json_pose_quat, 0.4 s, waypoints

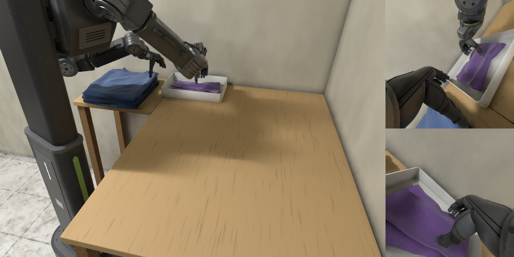R 612 -95 67, 3 1 -100, 92 39 3, 58, tips 13 4 105, 18 75 105, 3 76 105, -10 73 102, -23 75 92. L 455 32 127, 17 0 -98, -98 -2 -17, 81, tips 13 11 103, 17 -89 104, 3 -90 105, -11 -90 102, -24 -88 86. Base. Camera -457 -866 612, 67 51 -54, 60 -80 0
{"right": {"position": [0.612, -0.095, 0.067], "rotation": [0.010, 0.551, 0.834, 0.013], "gripper": 0.058, "thumb": [0.013, 0.004, 0.105], "index": [0.018, 0.075, 0.105], "middle": [0.003, 0.076, 0.105], "ring": [-0.010, 0.073, 0.102], "little": [-0.023, 0.075, 0.092]}, "left": {"position": [0.455, 0.032, 0.127], "rotation": [0.063, -0.712, 0.697, -0.061], "gripper": 0.081, "thumb": [0.013, 0.011, 0.103], "index": [0.017, -0.089, 0.104], "middle": [0.003, -0.090, 0.105], "ring": [-0.011, -0.090, 0.102], "little": [-0.024, -0.088, 0.086]}, "base": [0.000, 0.000, 0.000]}

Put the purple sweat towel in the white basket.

{"right": {"position": [0.613, -0.093, 0.065], "rotation": [0.011, 0.551, 0.834, 0.017], "gripper": 0.045, "thumb": [0.013, 0.011, 0.105], "index": [0.018, 0.067, 0.105], "middle": [0.003, 0.068, 0.105], "ring": [-0.010, 0.066, 0.102], "little": [-0.023, 0.068, 0.092]}, "left": {"gripper": 0.080, "thumb": [0.012, 0.010, 0.103]}}
